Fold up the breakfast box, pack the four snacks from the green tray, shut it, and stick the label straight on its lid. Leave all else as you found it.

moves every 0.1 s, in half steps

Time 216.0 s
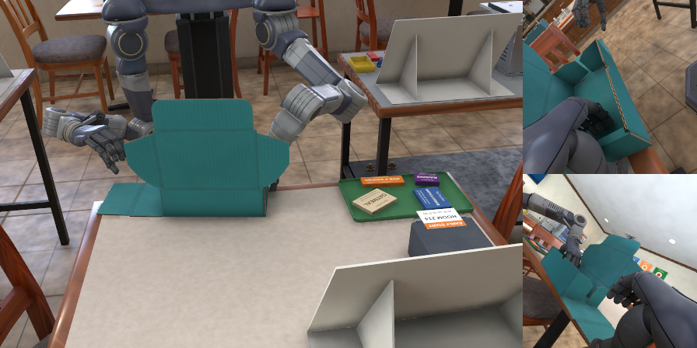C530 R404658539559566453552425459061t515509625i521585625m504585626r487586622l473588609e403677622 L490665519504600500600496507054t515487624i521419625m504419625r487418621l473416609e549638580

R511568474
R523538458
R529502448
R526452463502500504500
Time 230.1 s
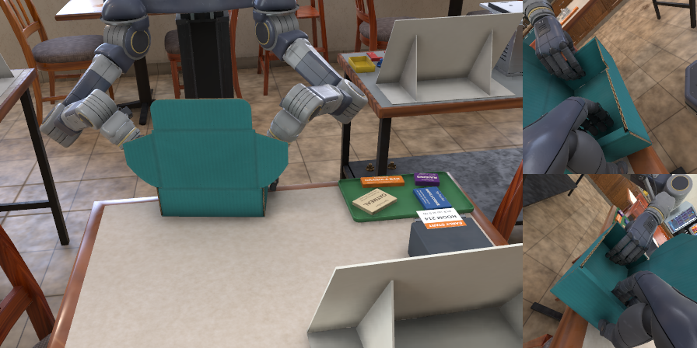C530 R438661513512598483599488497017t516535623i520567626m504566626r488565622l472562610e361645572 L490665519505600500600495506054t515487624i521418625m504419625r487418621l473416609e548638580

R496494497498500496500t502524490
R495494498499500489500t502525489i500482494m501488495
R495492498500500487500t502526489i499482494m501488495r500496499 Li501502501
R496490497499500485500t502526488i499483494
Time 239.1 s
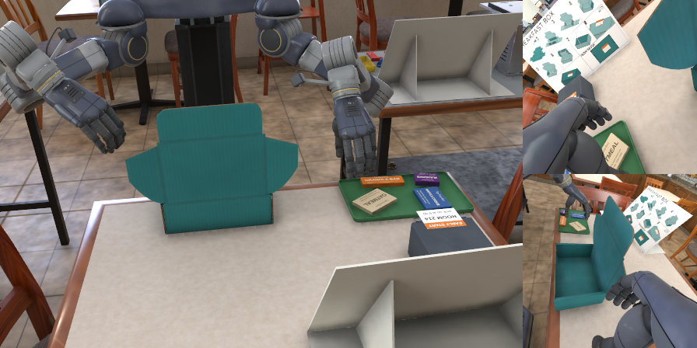C530 R415616493513594531586505450054t515512624i521581625m504581625r488582622l473584609e354609546 L540643505501600502479499598078t515500624i521406626m504407625r487407621l472405607e566637586

R503488485518534499500 L542502493498462501500e504492498
R504488486516534500500 L542502493497462499500
R504488486515532499500 L542506493499462498500
R502488487517532498500 L542512493500464500500
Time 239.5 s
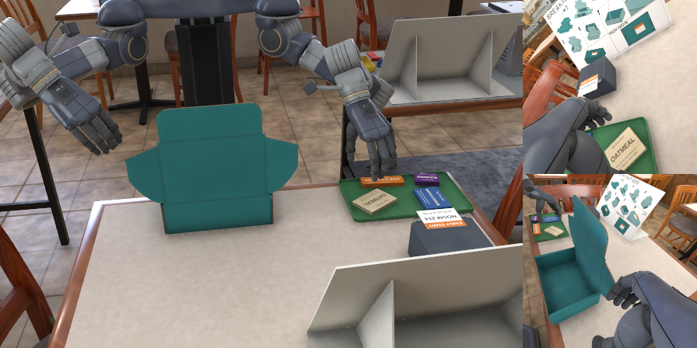C530 R416614490522590538571512431054t515512624i521581625m504581625r488582622l473584609e355607545 L550644503500600501452500587078t515500624i521406626m504407625r487407621l472405607e567636585

R501488486518532499500e503482496 L538530495498466501500
R504488486516532500500e503480496 L532546496498470501500
R504488486515532499500e503484496 L520532499499482498500
R502488487515532499500
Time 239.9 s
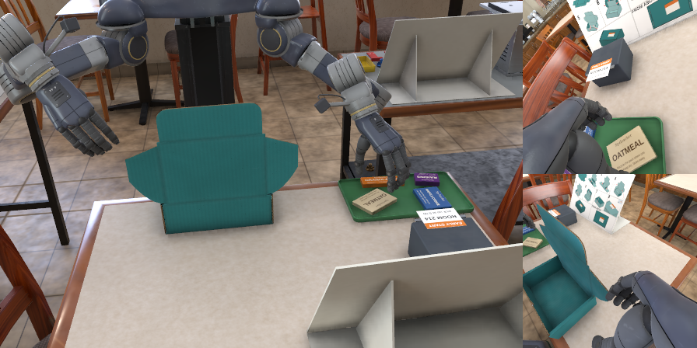C530 R417611487533584543552522418054t515512624i521581625m504581625r488582622l473584609e355603545 L555651502500600500437500577078t515500624i521406626m504407625r487406621l472405607e565639586

R501488488517534498500 L498500501
R502488487517534498500
R504488486516532500500
R505488488516532500500
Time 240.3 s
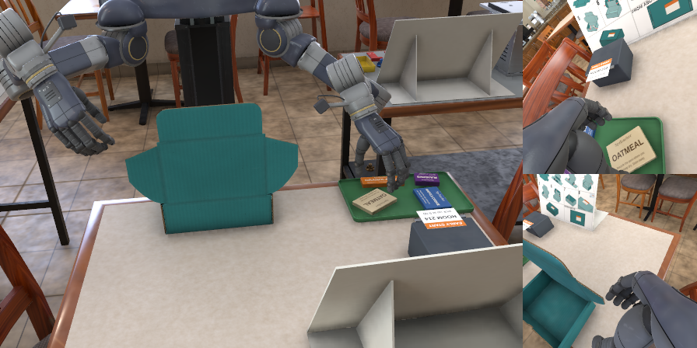C530 R418609483545578544531533411054t515512624i521581625m504581625r488582622l473584609e356600545 L555651502501600500437500578078t515500624i521406626m504407625r487407621l472405607e565639586

R503488489517532498500
R501488490515530499500
R501492493509518500500
hold
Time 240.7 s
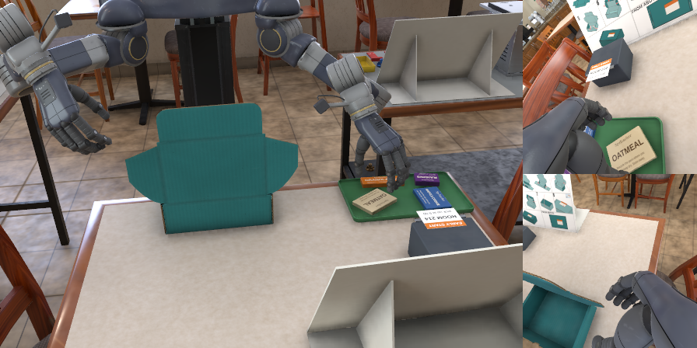C530 R419607481553574542515541410054t515512624i521581625m504581625r488582622l473584609e356598544 L555651502501600500437500578078t515500624i521406626m504407625r487406621l472405607e565639586

hold
R500500504500500500500
hold
R499498503
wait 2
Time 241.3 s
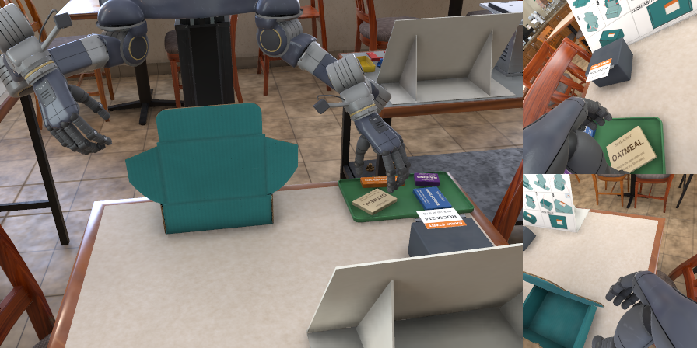C530 R419607481553574542515541410054t515512624i521581625m504581625r488582622l473584609e356598544 L555651502501600500437500578078t515500624i521406626m504407625r487407621l472405607e565639586

L499498503
R499498503
hold
L501498502
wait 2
L497534504t500498500m500501500r500501500l500501500
L497568506499498503500t500493500i500502500m500502500e486536525
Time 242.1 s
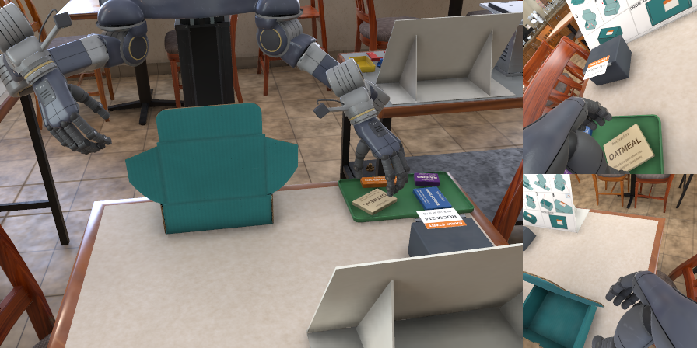C530 R419607481553574542515541410054t515512624i521581625m504581625r488582622l473584609e356598544 L555656503500600500437500578077t515499624i521406626m504407625r487407621l473406607e565641587

L498568505t500498500i499500500m500501500e487534527
L499548503t500501500i500501500l500501500
L499526503l500502501
hold
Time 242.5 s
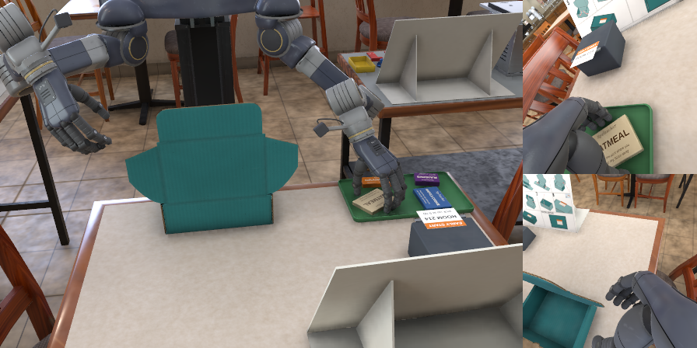C530 R419607481553574542515541410054t515512624i521581625m504581625r488582622l473584609e356598544 L555665503499600500436500577075t515498624i521408626m504408625r487407621l472407608e562646592

hold
Lt500496500i500503500m500504500r500505500l500507501
Li500504500m500505500l500508501
Lt500496500r500506500l500507501
Lt500496500i500504500m500505500r500505500l500506500
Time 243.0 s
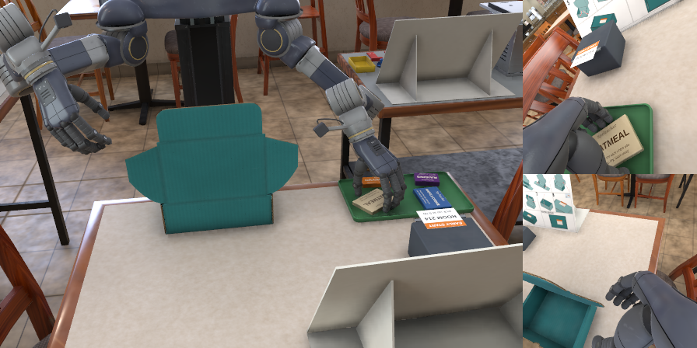C530 R419607481553574542515541410054t515512624i521581625m504581625r488582622l473584609e356598544 L555665503499600500436500577068t515495624i521411626m504412625r487412621l472416609e562646592

Lt500496500m500505500r500505500l500505500
Lt500496500i500504500m500505500r500505500l500505500
Lt500496500i500504500m500505500r500505500l500505500
Lt500496500i500504500m500505500r500505500l500505500
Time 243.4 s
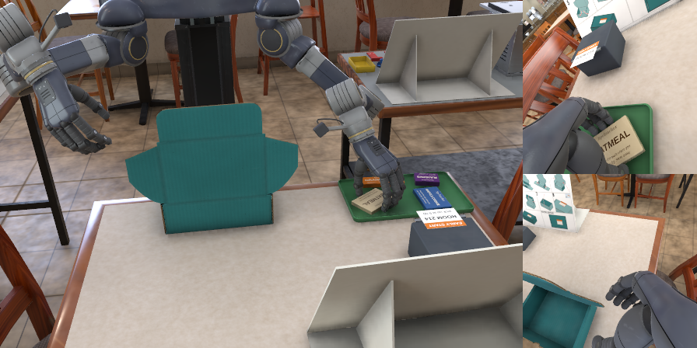C530 R419607481553574542515541410054t515512624i521581625m504581625r488582622l473584609e356598544 L555665503499600500436500577060t515491624i521415626m504417625r487418621l472422609e562646592

Lt500501500i500504500m500505500r500505500l500505500
Li500504500m500499500r500499500l500505500
Li500505500r500499500l500505500
Li500505500l500505500
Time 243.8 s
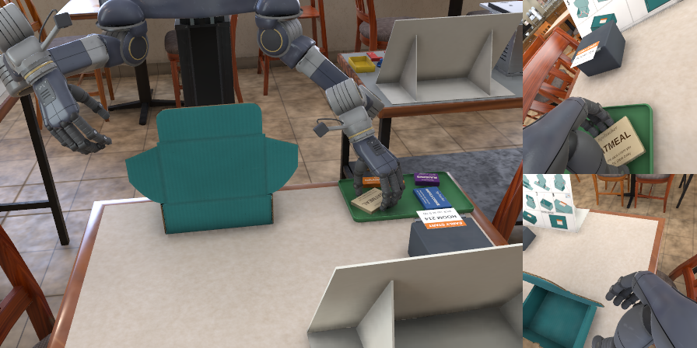C530 R419607481553574542515541410054t515512624i521581625m504581625r488582622l473584609e356598544 L555665503499600500436500577059t515492624i521419626m504418625r487419621l472428609e562646592

Li500500499m499500500l500501500
Lt500492500i500502500m500503500r500501500l500492500
Lt501484499i500505499m500504499r500502500
Lt501480498i500509499m500505499
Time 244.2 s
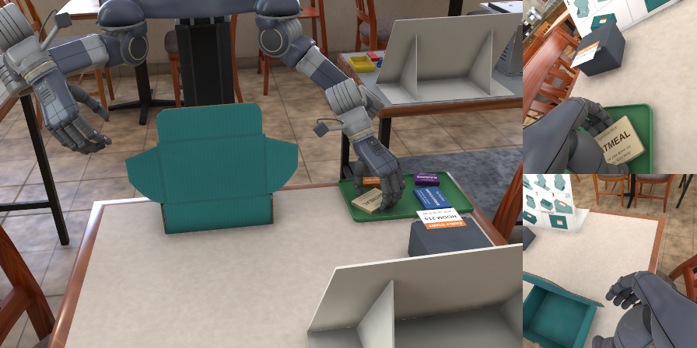C530 R419607481553574542515541410054t515512624i521581625m504581625r488582622l473584609e356598544 L555665503499600500436500577055t516489624i521419625m504419625r487420622l472423609e562646592

Lt501483498i500510499r500503500
Lt500482498i500513499m500507500l500502500
Lm500507499r500503500
hold
Lr500503500
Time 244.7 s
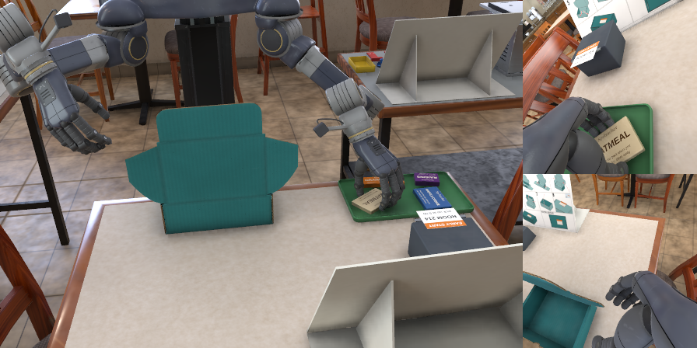C530 R419607481553574542515541410054t515512624i521581625m504581625r488582622l473584609e356598544 L555665503499600500436500577052t515488624i521421626m504421625r487421622l472424609e562646592

hold
L498494501
L498464501
L498430501500502500500
L485412506500506500500e519454467
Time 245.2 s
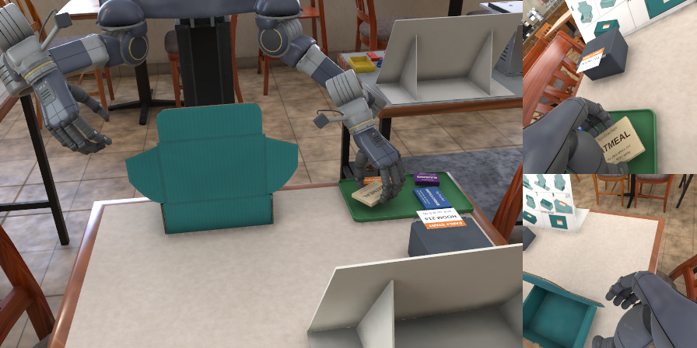C530 R419607481553574542515541410054t515512624i521581625m504581625r488582622l473584609e356598544 L555658503499600500437500577052t515488624i521421626m504421625r487421622l472424609e564643589

L464412508500512500500e516452466
L435434514500522500500e504470469
L407462518500530500500e494488472
Re498494501 L398478521500534500500e488496474
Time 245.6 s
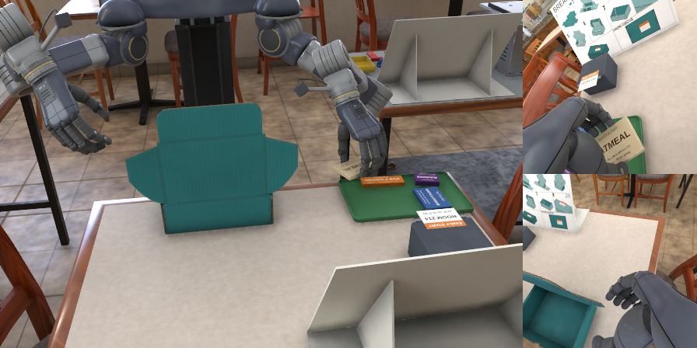C530 R419607481553574542515541410054t515512624i521581625m504581625r488582622l473584609e356598544 L541644505499600500449500586052t515488624i521421626m504421625r487421622l472424609e565636582

L395484520500536500500e484496470
L392486519500534500500e481496465
L393488517500532500500e476492456
L393490508500526500500e469488446
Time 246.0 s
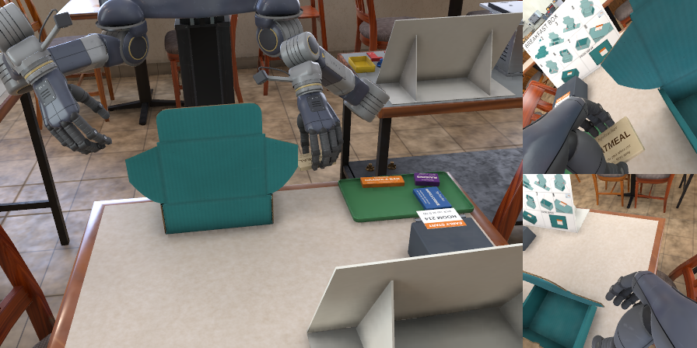C530 R419607481553574542515541410054t515512624i521581625m504581625r488582622l473584609e356597544 L518641509500600499473501596052t515488624i521421626m504421625r487421622l472424609e561635575

L394494501501518502500e461482439
L393496492501510502500e465460435
L395496486500506500500e457458432
L394496484500506500500e440470435
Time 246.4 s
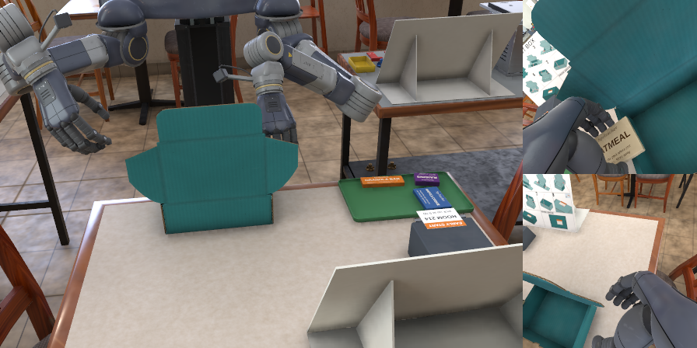C530 R419607481553574542515541410054t515512624i521581625m504581625r488582622l473584609e356597544 L494640508500600500482500598052t515488624i521421626m504421625r487421622l472424609e552628561

L394498484e431478439
L394498484498504501500e425480445
L395500486498504501500e420484452
L395500486498504501500e416484459
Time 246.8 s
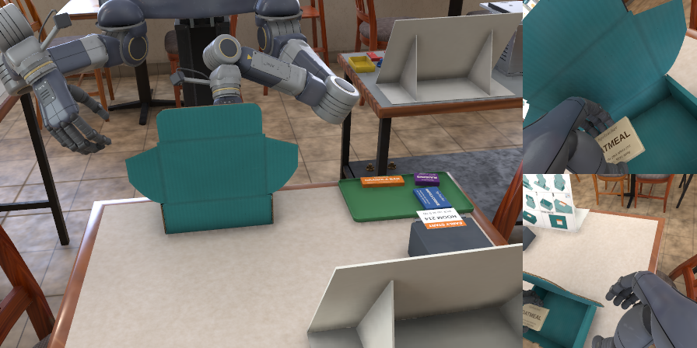C530 R419607481553574542515541410054t515512624i521581625m504581625r488582622l473584609e356597544 L471640504500600500486500599052t515488624i521421626m504421625r487421622l472424609e535623548

L401508485498504501500e421488467
L426538490e449508486
R502498504 L459570495500502500500
L486586499
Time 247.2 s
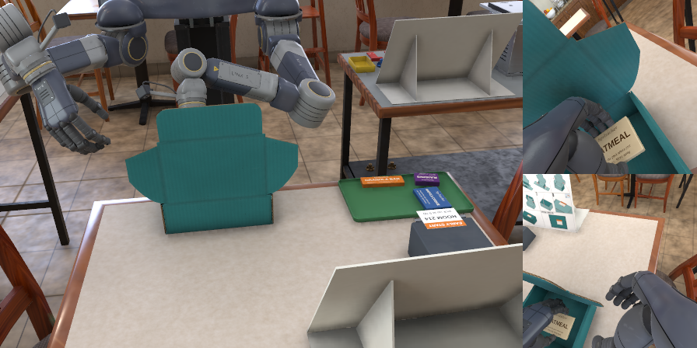C530 R418607481553574542515541410054t515512624i521581625m504581625r488582622l473584609e356597544 L454648501501600500488500599052t515488624i521421626m504421625r487421622l472424609e523624545

L498588501
L502570504i499511499r501503499
L502546504e508520511
L501522502
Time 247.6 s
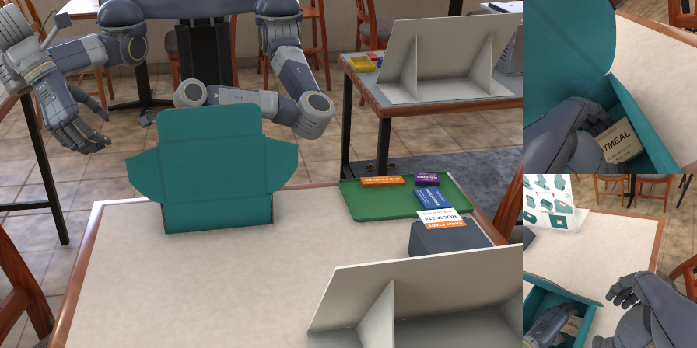C530 R419607481553574542515541410054t515512624i521581625m504581625r488582622l473584609e356597544 L454664501500600500488500599052t515488624i521421626m504421625r488422621l472424609e524633548

hold
hold
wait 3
L504496503
hold
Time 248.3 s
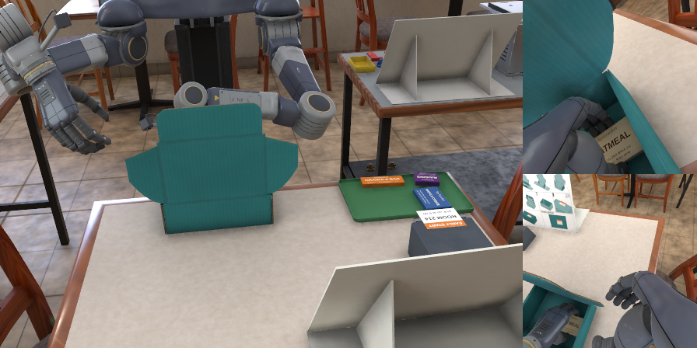C530 R418607481553574542515541410054t515512624i521581625m504581625r488582622l473584609e356597544 L454665501500600500488500599052t515488624i521421626m504421625r488422621l472424609e524633548

hold
hold
Lt500491499i500505499m500502500r500501500
Lt499500500i500501500m500501500r500501500
Lt500502500i500498500m500498500r500498500l500498500
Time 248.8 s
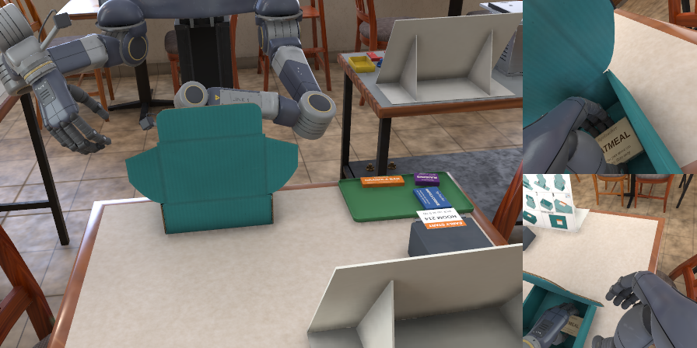C530 R418607481553574542515541410054t515512624i521581625m504581625r488582622l473584609e356597544 L454664501500600500488500599055t515491624i521421626m504421625r488422621l472424609e525633548

Lt500502500i500497500m500497500r500497500l500497500
Lt500502500i500496500m500496500r500495500l500495500
Lt500506500i500491500m500493500r500491500l500489500
Lt500506500i500491500m500492500r500491500l501488500
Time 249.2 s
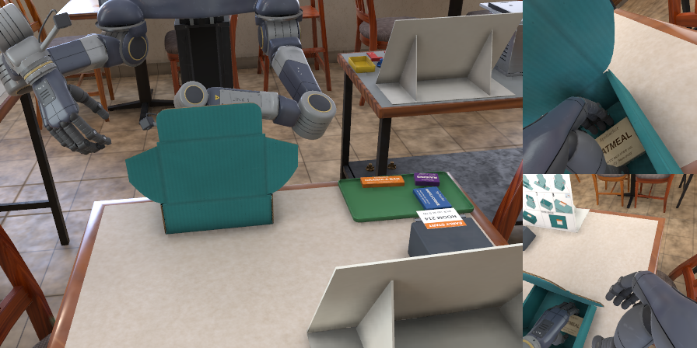C530 R418607481553574542515541410054t515512624i521581625m504581625r488582622l473584609e356597544 L454664501500600500488500599065t515495624i521414626m504415625r488414621l472415610e524633548

Lt500504500r500493500
hold
Ll500498499
hold
Li500501500
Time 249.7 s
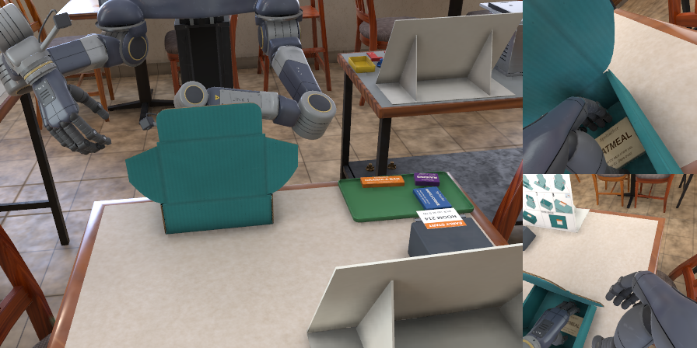C530 R418607481553574542515541410054t515512624i521581625m504581625r488582622l473584609e356597544 L454664501500600500488500599072t515497624i521409626m504410625r488409621l473411609e524633548

L503482501
L503450501
L502420504
L504400503e492446477
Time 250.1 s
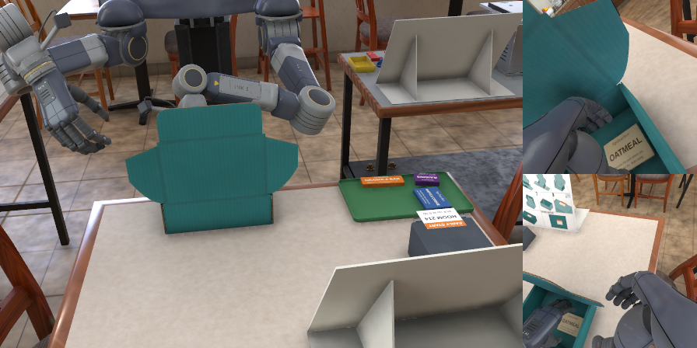C530 R419607481553574542515541410054t515512624i521581625m504581625r488582622l473584609e356597544 L454652501500600500488500599072t515497624i521410626m504410625r488409621l473411609e523629546

L523408506500496500500
L559434512500488500500
L590464515501480502500e559482513
L605486518501476502500e588468523
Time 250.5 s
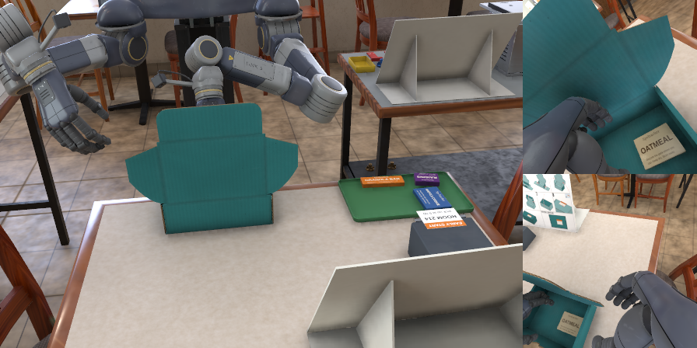C530 R418607481553574542515541410054t515512624i521581625m504581625r488582622l473584609e356597544 L468640504499600500477500597072t515497624i521410626m504410625r488409621l473411609e530621545

L609498521500476500500e597454532
L609500521500476500500e598448543
L608498519500474500500e593442550
L608498519502474499500e585432556
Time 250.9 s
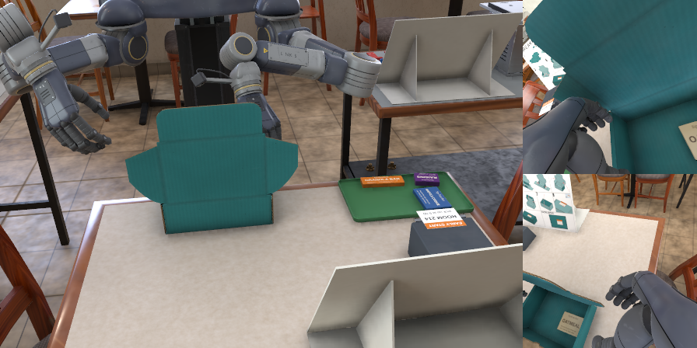C530 R419607481553574542515541410054t515512624i521581625m504581625r488582622l473584609e356597544 L492640507499600499459500591072t515497624i521410626m504410625r488409621l473411609e551610554

L608500519502474499500e577448563
L609500516500474500500e562476564
L608502510500470500500e550498559
L605502505502466499500e542488552
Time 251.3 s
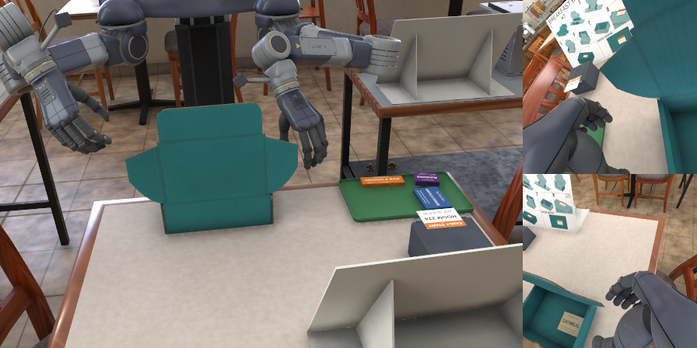C530 R419607481553574542515541410054t515512624i521581625m504581625r488582622l473584609e356597544 L516640510499600500440500580072t515497624i521410626m504410625r488409621l473411609e566603568

L599504499502464499500e531476545
L595502494500462500500e525482539
L591502492500462500500e518496529
L589504493499462498500e510500519
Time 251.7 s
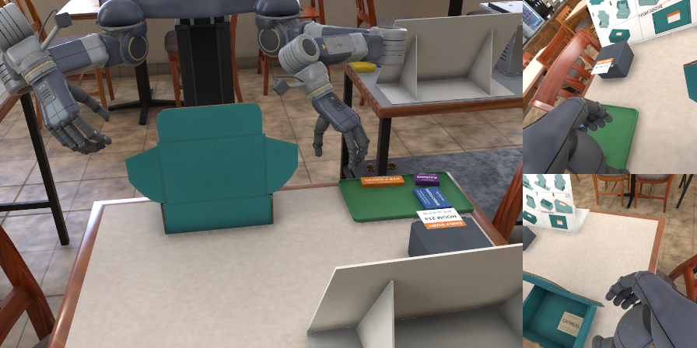C530 R419607481553574542515541410054t515512624i521581625m504581625r488582622l473584609e356597544 L536641508499600500420499560072t515497624i521410626m504410625r488409621l473411609e572600577

L589504493499464498500
L589504493500464500500
L588504494500462500500
L588504491499462498500e502498504
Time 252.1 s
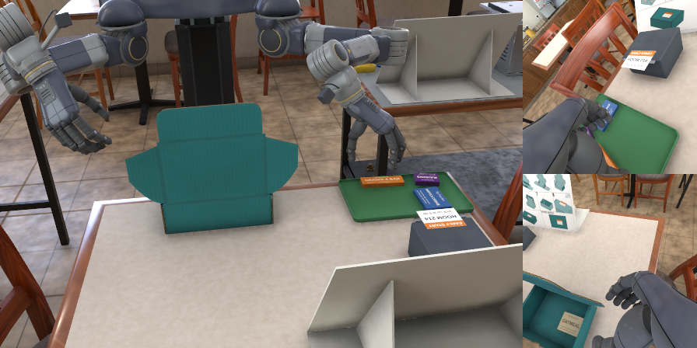C530 R419607481553574542515541410054t515512624i521581625m504581625r488582622l473584609e356597544 L554642507499600500408499539072t515497624i521410626m504410625r488409621l473411609e574601581

L588504491499462498500e499496498
L587504492502462499500e496496497
L587504492500464500500e496496493
L588502491499464498500
